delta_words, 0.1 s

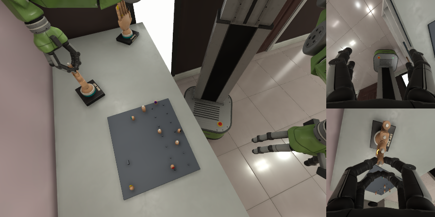R -363 431 428, 13 99 -11, 56 2 83, 9, tips 18 -13 146, 18 13 146, -18 6 143, -18 -6 143. L 360 471 108, 0 100 0, -97 0 24, 126, tips 18 74 147, 18 -74 147, -18 -74 147, -18 74 147. Base. Camera 638, -1 87 48, 100 1 0

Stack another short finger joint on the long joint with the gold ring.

R right 1 down 2 away 1 tipaway 0 close 1t500499500 L left 1 tipaway 0 B500500500
